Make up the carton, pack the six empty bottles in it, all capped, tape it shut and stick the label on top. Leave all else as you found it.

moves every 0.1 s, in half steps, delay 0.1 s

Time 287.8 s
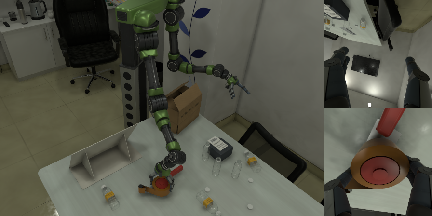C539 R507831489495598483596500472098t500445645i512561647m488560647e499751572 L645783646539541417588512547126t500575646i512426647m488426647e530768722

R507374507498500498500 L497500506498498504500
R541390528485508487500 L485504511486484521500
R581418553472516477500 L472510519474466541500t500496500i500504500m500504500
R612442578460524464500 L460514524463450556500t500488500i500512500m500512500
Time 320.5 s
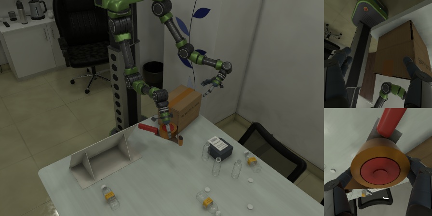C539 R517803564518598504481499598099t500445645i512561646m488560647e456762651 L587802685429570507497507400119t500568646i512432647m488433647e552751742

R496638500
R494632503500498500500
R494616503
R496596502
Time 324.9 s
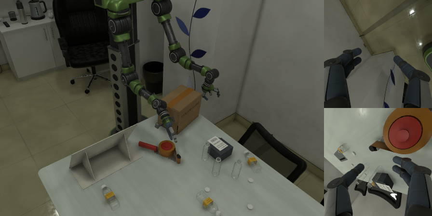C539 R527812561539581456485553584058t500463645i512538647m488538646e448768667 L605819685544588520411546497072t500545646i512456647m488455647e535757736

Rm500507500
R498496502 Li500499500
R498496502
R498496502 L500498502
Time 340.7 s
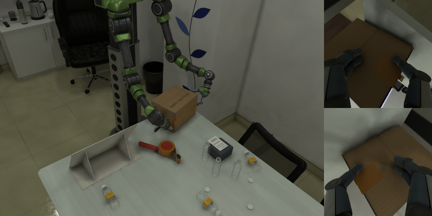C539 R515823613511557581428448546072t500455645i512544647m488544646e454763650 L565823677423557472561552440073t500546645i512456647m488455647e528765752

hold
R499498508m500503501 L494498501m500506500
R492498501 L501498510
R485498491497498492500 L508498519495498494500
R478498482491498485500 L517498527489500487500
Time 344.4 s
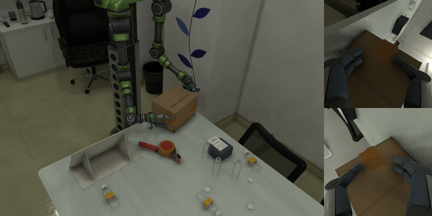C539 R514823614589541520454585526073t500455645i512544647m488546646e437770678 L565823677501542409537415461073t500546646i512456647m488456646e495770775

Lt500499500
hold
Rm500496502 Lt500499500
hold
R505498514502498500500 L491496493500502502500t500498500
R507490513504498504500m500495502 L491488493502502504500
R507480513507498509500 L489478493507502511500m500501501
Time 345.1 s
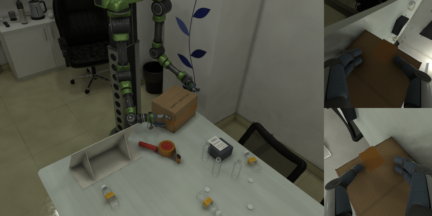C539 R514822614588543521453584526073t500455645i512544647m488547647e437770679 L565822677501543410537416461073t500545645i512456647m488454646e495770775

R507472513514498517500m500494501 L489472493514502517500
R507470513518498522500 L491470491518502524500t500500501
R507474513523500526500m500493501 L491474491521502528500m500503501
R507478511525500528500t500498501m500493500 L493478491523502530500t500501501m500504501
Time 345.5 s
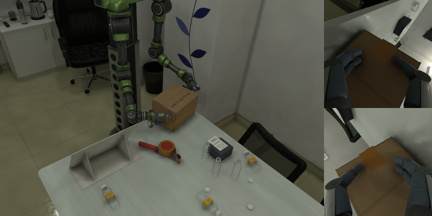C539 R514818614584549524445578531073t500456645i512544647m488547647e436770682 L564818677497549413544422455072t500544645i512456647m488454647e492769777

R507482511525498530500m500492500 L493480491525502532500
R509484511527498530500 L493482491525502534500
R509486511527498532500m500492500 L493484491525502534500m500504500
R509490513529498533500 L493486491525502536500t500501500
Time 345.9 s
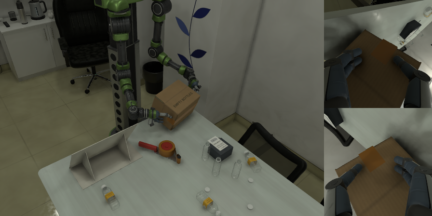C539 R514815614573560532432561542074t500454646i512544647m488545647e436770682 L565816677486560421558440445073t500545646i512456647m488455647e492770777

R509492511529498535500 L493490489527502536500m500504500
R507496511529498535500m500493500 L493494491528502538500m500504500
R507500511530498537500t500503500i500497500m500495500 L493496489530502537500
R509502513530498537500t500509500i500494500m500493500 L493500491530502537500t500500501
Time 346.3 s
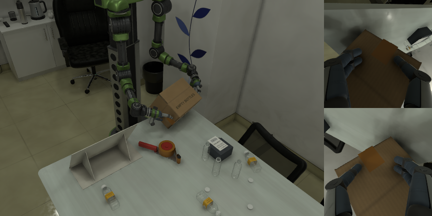C539 R514814613563566541424542549074t500453646i512544647m488544647e437770679 L565815677475567430567459438073t500546645i512456647m488455646e496770774

R509506513532498537500t500514498i500490499m500490499 L493504491530502537500
R509510513532496537500t500512499i500493499m500490500 L493508491530500539500
R507514513532496537500t500507500i500499500m500493500 L495512490530500539500m500505501
R507518513530496537500t500500501i500503500m500496500 L495516490530500539500
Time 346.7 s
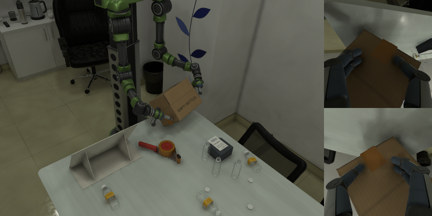C539 R514816613547570554417514554060t500462644i512536646m488542646e440770672 L564816677459571443572487432073t500545646i512456647m488454646e503770769

R507520513530498537500t500497501i500505501m500498501 L493518491528500540500t500501500
R507524513530496537500t500496500i500504500m500499500 L493520491528500538500m500506501
R507526513530496537500i500504500 L493522491528500538500
R507528513529496535500t500496501m500501501 L493526491527500536500t500501500
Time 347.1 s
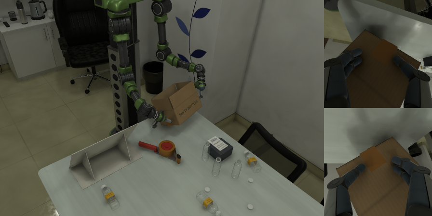C539 R514818613534569563416492554062t500461644i512540647m488541646e444768664 L565819677446570453573510432073t500545646i512456647m488455647e512770764

R507530513529498535500t500496501m500502501 L493528491527500536500m500506500
R507530513529498533500 L491530491525498534500
R507532513527498532500t500496501i500501500 L491530491525498532500
R505532516525498532500m500504500 L491530491523500530500
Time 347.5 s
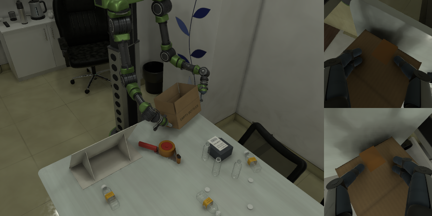C539 R514824613520563575421466550064t500460645i512542646m488540646e450765656 L565824677432564464568536436073t500546646i512456647m488456646e520768757

R505532516525498530500i500501500 L491530491523500530500
R505530516520498524500i500501500 L491528491518500524500
R505528516 L489526493
R505524516 L489522493t500499500
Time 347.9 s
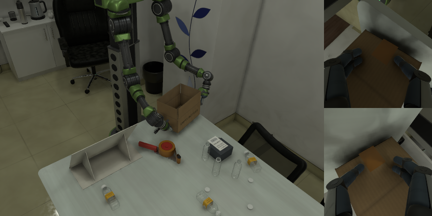C539 R514828613512558581426450546065t500459645i512543646m488540646e454762648 L565828677424558471562551441073t500546646i512456647m488456646e528765752

R504518518 L489518493
hold
R505506516 L489506493m500505501
R505504516 Lt500499500
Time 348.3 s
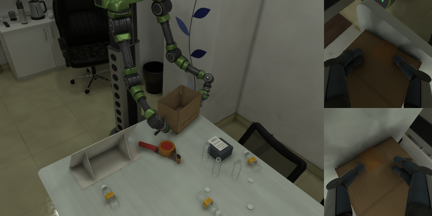C539 R514831614511557581427449546065t500459645i512543646m488540646e455762648 L565831677423558472561553441073t500546645i512456647m488456646e529764751

hold
Lt500499500
hold
R503500516
R499500508504498500500 L496498498t500499501
R492500501 L503498508m500506501
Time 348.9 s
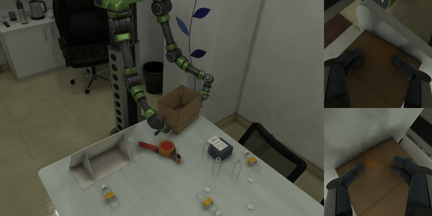C539 R514831613511557581427449545065t500460645i512543646m488540646e455761647 L565831677423558472561553441073t500545645i512456647m488455647e529764751

R481500488 L512498521
R475494472504498500500t500496500i500501500 L523498534498498500500
R492462457512504499500 L525494532492496499500m500499500
R518426452522508496500 L520490520484492497500t500501500m500496500
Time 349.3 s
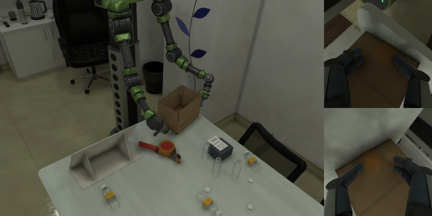C539 R512831611510555583427448544071t500456645i512543646m488543646e456760643 L567831680423557471562552441069t500545646i512456647m488460647e529764753

R542396454530516493500i500501500 L513488509478488498500m500496499
R554382455533522491500 L509486505478486498500m500497499
R558380458535528487500 L507484505478484500500
R560380458537532483500 L505484506478484500500
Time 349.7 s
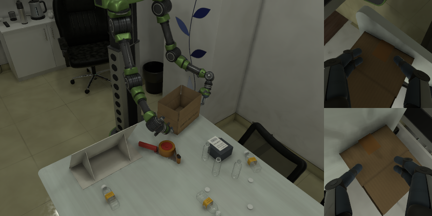C539 R520812602522539589429444542072t500455645i512544646m488543646e459754634 L570829682427554458566544440072t500545646i512456647m488457647e526766756

R561382460536536479500 L503484506478482502500m500499500
R561384460536538477500t500503500i500497500m500498500 L501484506478482502500
R558390458536540477500t500508500i500494500m500494500 L501482508478482504500
R554394459536540475500t500503500i500497500m500498500 L499482508478482504500
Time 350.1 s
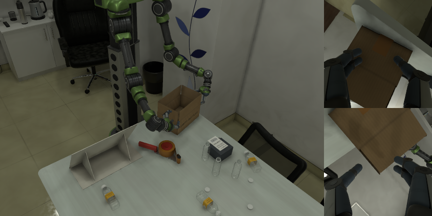C539 R530794596544517588431443545067t500457645i512542646m488542646e459751631 L570826682431547445572538442072t500545646i512456647m488456647e522768760

R552398459534542473500t500509499i500493500m500492500 L501480508478482504500
R551402461531542471500t500498500i500501500m500501500 L499482506478482502500
R549410463531542471500 L500480504478482502500
R545414464531542471500 L500480504478480502500
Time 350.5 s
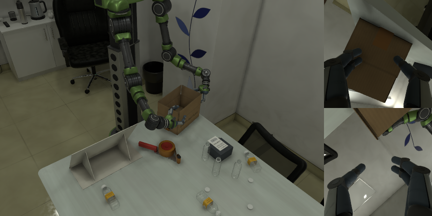C539 R538779589562497579433445550060t500461645i512539647m488538646e458753632 L570823682435540435576533444072t500545646i512456647m488456647e517769763

R543420466529544471500 L500476504478480502500
R539426466528544473500 L500476504480480500500
R537434468526544474500 L500476504480480500500
R533438469524544474500 L502476504482480498500
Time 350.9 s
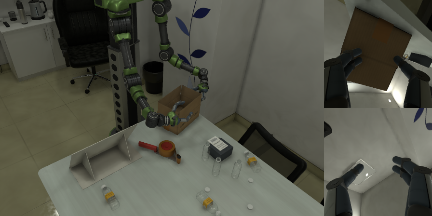C539 R547765582577472557438446558066t500458645i512541646m488541646e456757638 L571819682444530423583527450072t500545646i512456647m488456647e512770766

R531444471522546476500 L502474504482478498500
R530450473522546478500 L502474504482478498500
R526458474520546480500 L504472504482478498500
R524462474518548482500 L504472502484478497500
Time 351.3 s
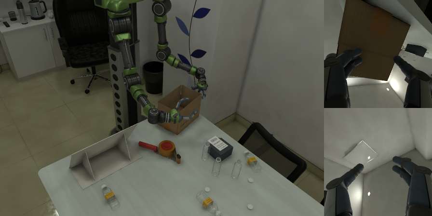C539 R552756576584457532447446566066t500458645i512541646m488541646e455761646 L572815683454523414588521458072t500545646i512456647m488456647e506770769

R520470474517550484500 L504472502486478497500
R516474474515550487500 L504472502486478497500
R512480475513552489500 L504472502487478495500
R508482475511550491500 L504474504487478495500
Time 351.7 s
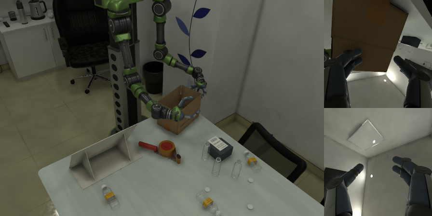C539 R555752572586449508460444573066t500458645i512541646m488541646e454764654 L573811682464517408593517467072t500545646i512456647m488456647e500770771

R503488484507536493500 L502482502
R499492492
R498496498502508498500
hold
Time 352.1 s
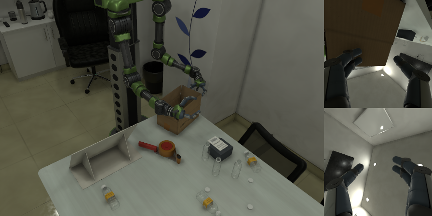C539 R556750568584446490472443577066t500458645i512541646m488541646e453765658 L574808682472514405595514474072t500545646i512456647m488456647e497770772

hold
hold
L510472501490470497500
L520452500484446496500
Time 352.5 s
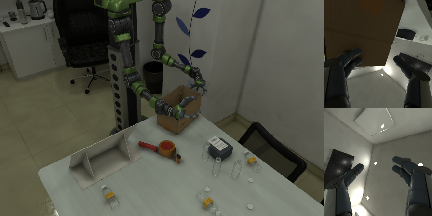C539 R556750568583446489473442577066t500458645i512541646m488541646e453765658 L574808682472513405595514474072t500545646i512456647m488456647e496770773

L518454502484446496500
hold
L504488504496486500500
hold
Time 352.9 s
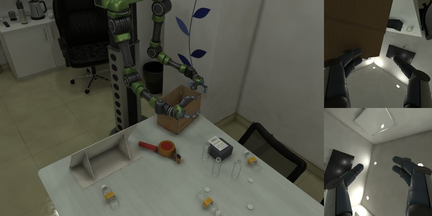C539 R555750568583446489473442577066t500458645i512541646m488541646e453765658 L577802682497506400599511498072t500545646i512456647m488456647e489769777

hold
R500498502
hold
hold
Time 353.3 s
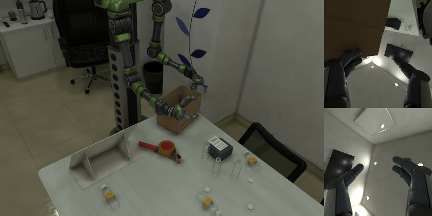C539 R556750568583446489473442577066t500458645i512541646m488541646e453765658 L577801682498506400599511499072t500545646i512456647m488456647e489769777

hold
L502498500500498500500
L508492495500494498500
L515480491500486496500
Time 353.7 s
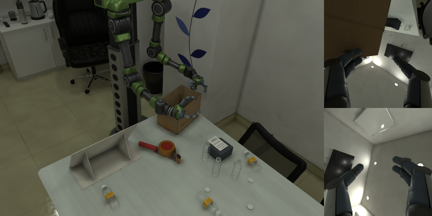C539 R556750568583446489473442577066t500458645i512541646m488541646e453765658 L578801682499506400599511500072t500545646i512456647m488456647e489769777

L525468486500480496500
L531458483500472496500
L534448481500466496500
L535442483500460498500
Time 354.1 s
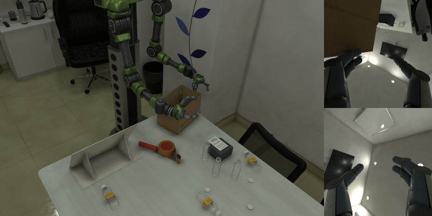C539 R556750568583446489473442577066t500458645i512541646m488541646e453765658 L583795679512506401599509513072t500545646i512456647m488456647e489769779

L531440487500456500500
L523440492500456504500
L514444499501458506500
L504452504499460510500
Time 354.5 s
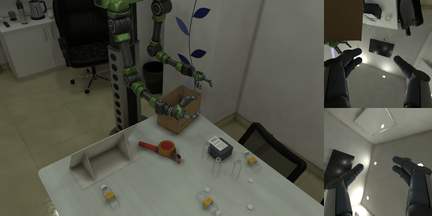C539 R556750568583446489473442577066t500458645i512541646m488541646e453765658 L588785677538507408592510539072t500545646i512456647m488456647e490769782

L497462508501464512500
L493470509501468514500
L491478509501474512500
L491484509501482510500
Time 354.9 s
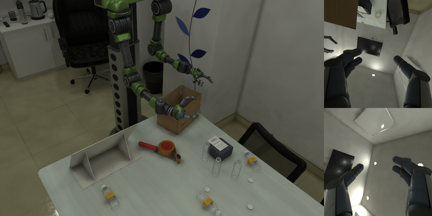C539 R556750568583446489473442577066t500458645i512541646m488541646e453765658 L588781678552510415584516553072t500545646i512456647m488456647e491768785

hold
hold
hold
hold
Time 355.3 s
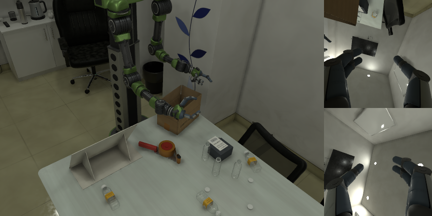C539 R556750568583446489473442577066t500458645i512541646m488541646e453765658 L587780679555512417581518556072t500545646i512456647m488456647e491768785

L498498502500498500500
hold
hold
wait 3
R498494498500506500500 L498500502
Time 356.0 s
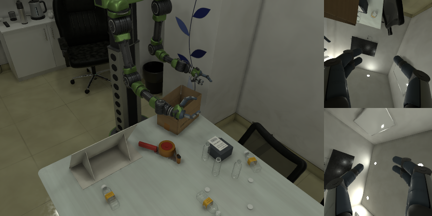C539 R556750568583446489473442577066t500458645i512541646m488541646e453765658 L587780679556512418580518557072t500545646i512456647m488456647e491768785

R497490494500514496500
R495486488499524494500
R491486485499534492500
R484488481503544492500
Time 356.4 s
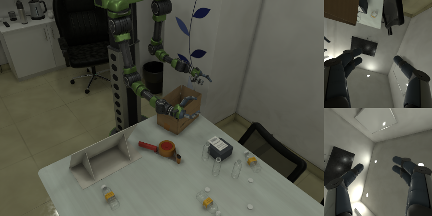C539 R555749566581444481480443580066t500458645i512541646m488541646e453766659 L587780679556512418580518557072t500545646i512456647m488456647e491768785

R478494478507552493500 L498498502
R470504481512556497500
R464514483516556501500
R461528488520554504500
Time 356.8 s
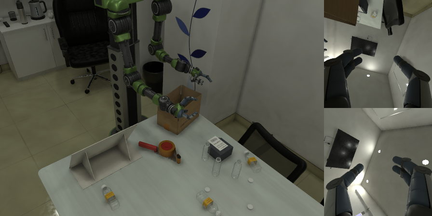C539 R551749562570444456502439579066t500458645i512541646m488541646e453767664 L587780679556512418580518557072t500545646i512456647m488456647e491768785

R461534494521548506500
R466538499521540506500
R472532503519530506500
R480522504513520505500
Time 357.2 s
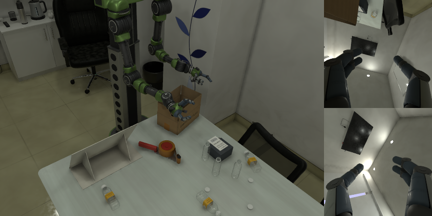C539 R546754561559451436520432570066t500458645i512541646m488541646e452768667 L587780679556512418580518557072t500545646i512456647m488456647e491768785

hold
hold
hold
hold
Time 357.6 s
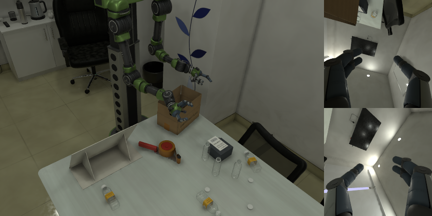C539 R544757561556455430526430566066t500458645i512541646m488541646e452768668 L587780679556512418580518557072t500545646i512456647m488456647e491768785

R483504492511520491500
R466508483524542482500
R452512476535558469500
R447514473541564462500
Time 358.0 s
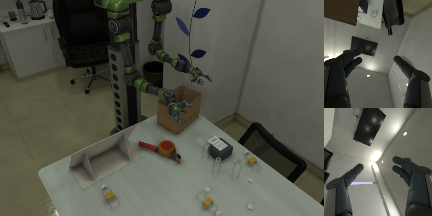C539 R540758558540459418530421554066t500458645i512541646m488541646e455767667 L587780679556512418580518557072t500545646i512456647m488456647e491768785

R445516471544564454500
R447516469547562445500
R445520467549562439500
R447522467550562433500
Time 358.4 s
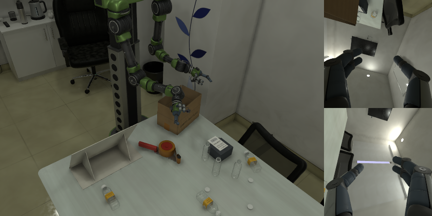C539 R529762552493480402515403519066t500458645i512541646m488541646e464763661 L587780679556512418580518557072t500545646i512456647m488456647e491768785

R447524467550562429500
R449524467551562425500
R451524466551562425500
R450524464551562423500
